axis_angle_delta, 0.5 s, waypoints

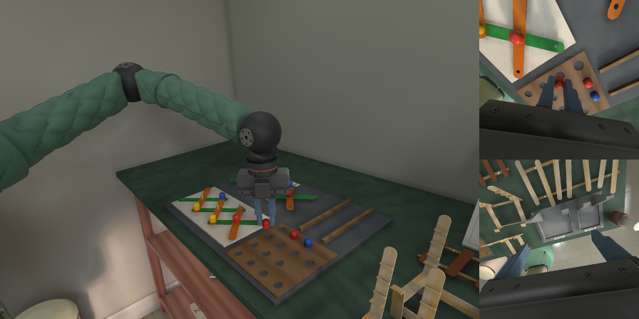R 679 -511 254, 0 0 -100, 0 -100 0, 110. L 657 33 58, 0 0 -100, 75 -66 0, 17. Base. Camera 309 -446 422, 49 80 -34, 83 -55 -9

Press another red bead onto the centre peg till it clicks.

right position: 0.0 0.1 0.0
left position: -2.1 12.5 1.2; rotation: 0.31 0.84 0.45 0.1; gripper: 0.0
base: 0.0 0.0 0.0
